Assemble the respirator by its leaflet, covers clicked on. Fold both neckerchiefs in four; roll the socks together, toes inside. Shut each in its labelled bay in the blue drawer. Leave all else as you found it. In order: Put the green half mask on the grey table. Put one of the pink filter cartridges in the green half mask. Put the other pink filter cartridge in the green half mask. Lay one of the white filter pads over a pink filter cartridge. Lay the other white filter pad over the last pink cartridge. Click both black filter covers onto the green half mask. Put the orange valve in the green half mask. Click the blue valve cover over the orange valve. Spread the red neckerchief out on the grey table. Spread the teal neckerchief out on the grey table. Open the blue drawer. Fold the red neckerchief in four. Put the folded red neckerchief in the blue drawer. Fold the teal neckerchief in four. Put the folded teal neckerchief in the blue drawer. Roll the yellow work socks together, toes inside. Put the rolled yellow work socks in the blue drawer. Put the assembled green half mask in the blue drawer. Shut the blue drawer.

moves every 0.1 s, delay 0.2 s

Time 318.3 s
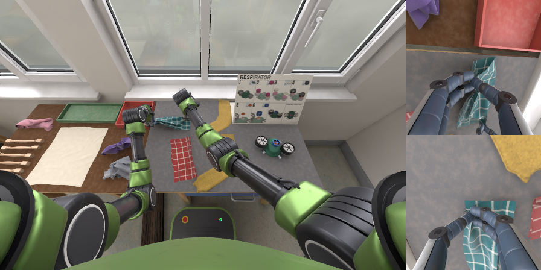C557 R475679398500600500505500400000t500493645i512503646m488505647e520622306 L425673382500597525500475597000t500504644i512492646m488495646e441652271 E500557

hold
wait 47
R501499496 L501501498501500500500
R501498494500501500500 L501502496502500500500
R501498490500502500500 L501504494504500500500
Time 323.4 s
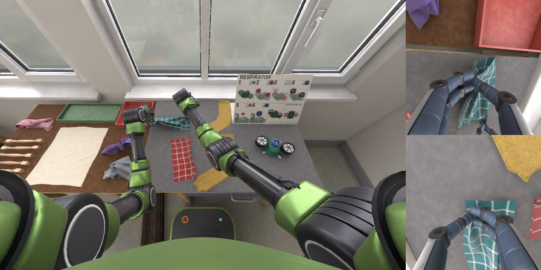C557 R475679398500600500505500400000t500493645i512503646m488505647e519622306 L425673382500597526500474597000t500504644i512492646m488495646e441652271 E500557

R501497488 L501505493505500500500
R502497487501502500500 L501507492505500500500
R502497486500503500500 L501508492505500501500
R502497486500503500500 L501509492505500501500
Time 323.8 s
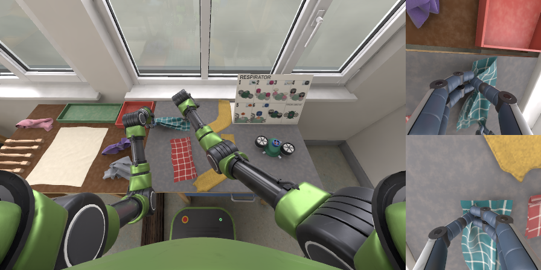C557 R475679395500600500503500400000t500493645i512503646m488505647e520626303 L425675380500595531500469595000t500504644i512492646m488495646e442654266 E500557

R501497485500503500500 L501508492506500500500
R501497485 L501508492506500500500
R501496486500502500500 L501507492506500500500
R501497487500502500500 L501507493505500500500
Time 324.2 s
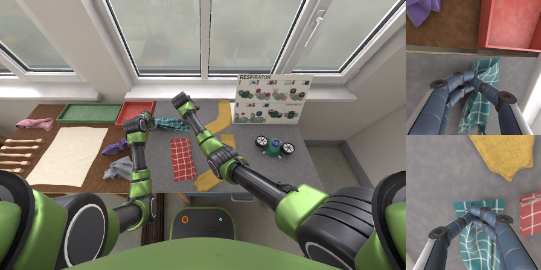C557 R475678391500600500500500400000t500493645i512503646m488505647e521629300 L425678378500593536500464593000t500504644i512492646m488495646e443655260 E500557

R501497489500503500500 L500507494504500500500
R501498490 L501506495504500500500
R501498492 L501504496
L501502497502500500500
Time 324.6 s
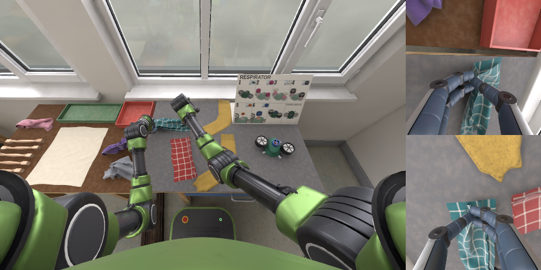C557 R475677387500600500497500400000t500493645i512503646m488505647e522632297 L425681377500591541500459591000t500504644i512492646m488495646e444656255 E500557

hold
hold
hold
hold
